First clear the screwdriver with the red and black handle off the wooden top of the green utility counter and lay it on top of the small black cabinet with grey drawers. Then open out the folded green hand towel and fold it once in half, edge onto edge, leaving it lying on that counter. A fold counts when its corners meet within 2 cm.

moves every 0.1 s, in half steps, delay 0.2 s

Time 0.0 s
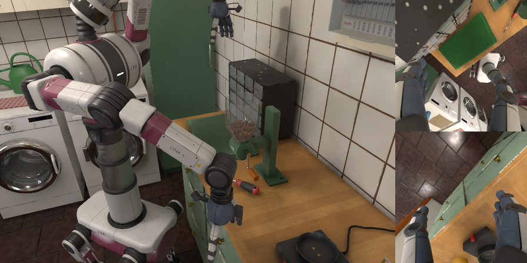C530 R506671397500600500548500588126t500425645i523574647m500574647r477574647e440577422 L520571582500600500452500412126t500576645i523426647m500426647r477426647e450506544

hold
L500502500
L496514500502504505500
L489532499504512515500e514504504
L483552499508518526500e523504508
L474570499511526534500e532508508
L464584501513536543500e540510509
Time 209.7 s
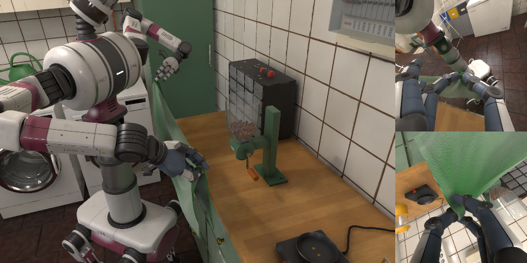C530 R492625416562566542480462590000t500496645i523494643m500513649r477494643e379566387 L440625612437544436456547576002t500511644i523422645m500491646r477422645e409558658

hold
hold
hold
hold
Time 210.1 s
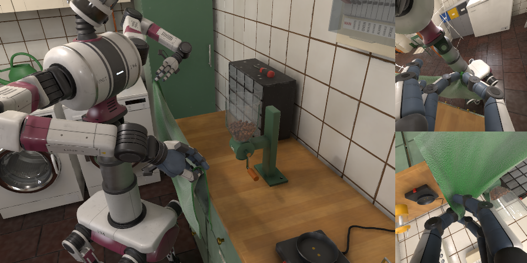C530 R492625416562566542480462590000t500496645i523494643m500513649r477494643e379566387 L440625612437544436456547576002t500511644i523422645m500491646r477422645e409558658

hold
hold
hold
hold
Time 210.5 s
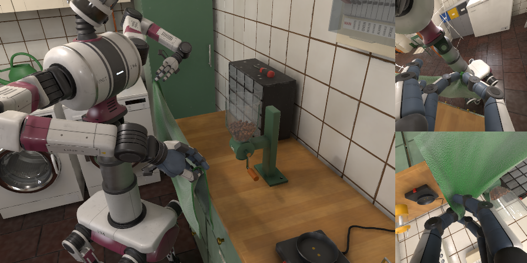C530 R492625416562566542480462590000t500496645i523494643m500513649r477494643e379566387 L440625612437544436456547576002t500511644i523422645m500491646r477422645e409558658

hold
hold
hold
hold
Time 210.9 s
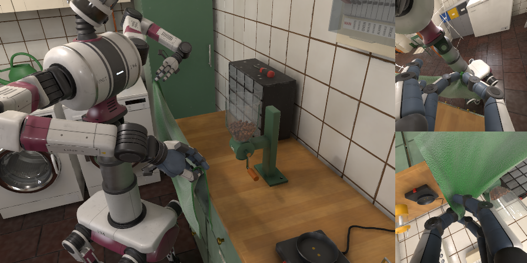C530 R492625416562566542480462590000t500496645i523494643m500513649r477494643e379566387 L440625612437544436456547576002t500511644i523422645m500491646r477422645e409558658

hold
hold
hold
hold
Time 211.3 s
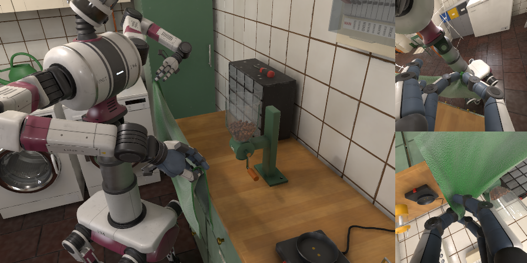C530 R492625416562566542480462590000t500496645i523494643m500513649r477494643e379566387 L440625612437544436456547576002t500511644i523422645m500491646r477422645e409558658

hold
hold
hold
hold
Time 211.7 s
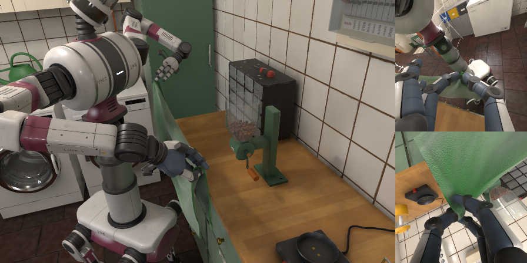C530 R492625416562566542480462590000t500496645i523494643m500513649r477494643e379566387 L440625612437544436456547576002t500511644i523422645m500491646r477422645e409558658

R500500500
R500506500e504498502 L499506502e497510501
R500516500e504506502 L499518502e497524501
R500528500e503518503 L500530500e497536501
R500540500e504530502 L500538500e497544501
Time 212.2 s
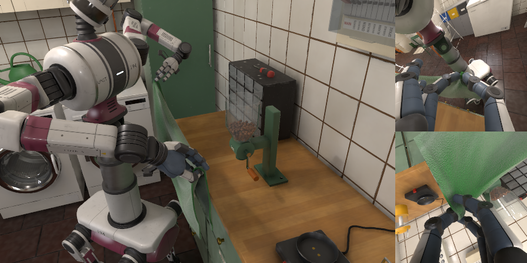C530 R492627416562566542480462590000t500496645i523494643m500513649r477494643e379566387 L439626612437544436456547576002t500511644i523422645m500491646r477422645e409560659

R500550500e506534501 L500546500e501548503
R500544500e504532500 L500542500e502542501
R500538500e504532502 L500538500e501538498
R501542498499500502500e503536499 L500540500m500510495e502540496
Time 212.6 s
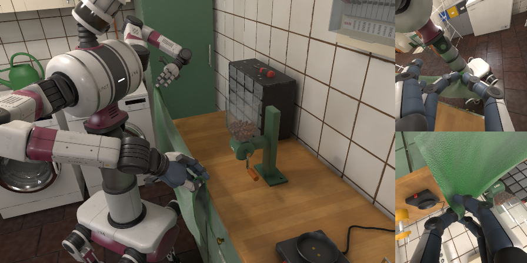C530 R492636416562566542480462590000t500496645i523494643m500513649r477494643e380573387 L440635612437543436456547576002t500511644i523422645m500491646r477422645e409569659

R501544498e503538499 L500540500m500509496e502540496
R501542498e503536499 L502540501e502540496
R500540500e502536496 L500538500e502538495
R500540500e502536496 L500536500e503534493
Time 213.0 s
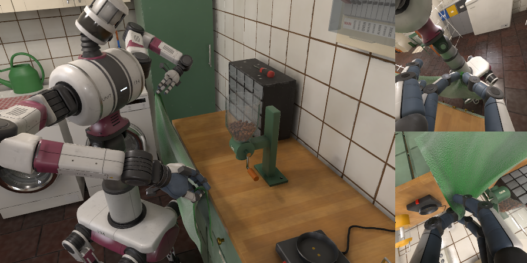C530 R492645416562567541480462590000t500496645i523494643m500513649r477494643e381581387 L440644612437543436456547576002t500511644i523422645m500491646r477422645e409578658

R501542498e502538496 L500538500501500503500e503534493
R501542498502500501500e502538495 L502538501e504534491
R500542500e501538494 L502540501e505534489
R500542500e502538492 L500540500e504532486
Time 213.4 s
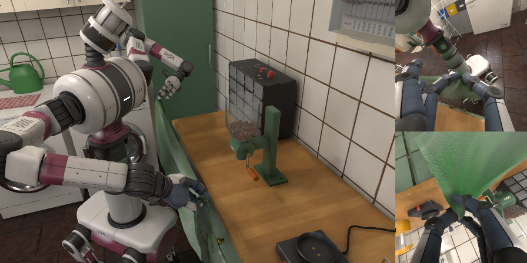C530 R492653416562567542480462590000t500496645i523494643m500513649r477494643e381587386 L440651612436543436455546576002t500511644i523422645m500491646r477422645e410583657

R500544500e502540492 L500542500e505532485
R501546498e502542490 L499546502e507532484
R500544500e502540490 L499544502e510528483
R498540499e501538489 L500542500e511526481
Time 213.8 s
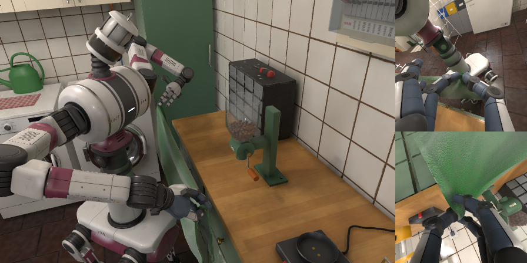C530 R492664416561567542480462590000t500496645i523494643m500513649r477494643e382597384 L440662612436543436455546576002t500511644i523422645m500491646r477422645e411592654

R500536500e501536489 L500540500e510524478
R500530500e499536488 L500534500e510518474
R500516500498500499500e495526491 L499524502499500497500e507510475
L497512501e503502484
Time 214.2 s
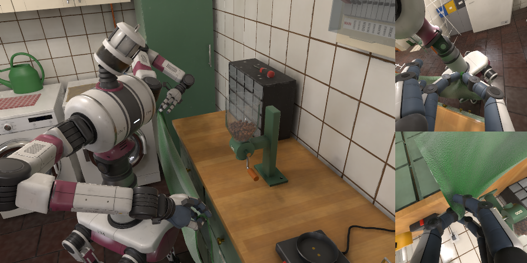C530 R492672416562567542480462590000t500496645i523494643m500513649r477494643e382605382 L440670612436543436455546576002t500511644i523422645m500491646r477422645e413597649

R497494501499500497500
hold
hold
hold
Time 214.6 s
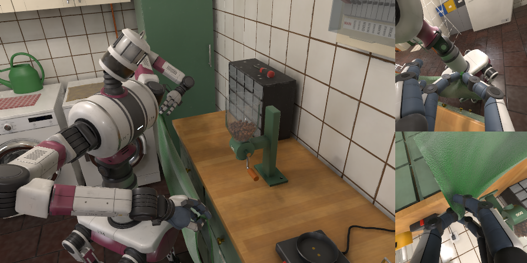C530 R492671416563566541480463591000t500496645i523494643m500513649r477494643e381607381 L439671612437543436456548576002t500511644i523422645m500491646r477422645e413597647

hold
hold
hold
hold
hold
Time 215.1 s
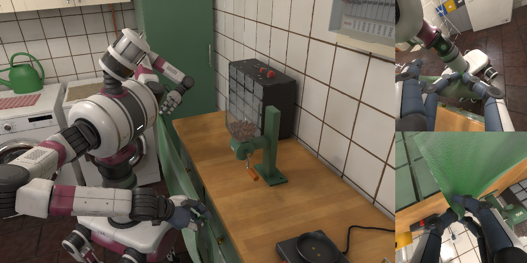C530 R492672416562566541480463590000t500496645i523494643m500513649r477494643e381607381 L439671612437543436456547576002t500511644i523422645m500491646r477422645e414597647

hold
hold
hold
hold
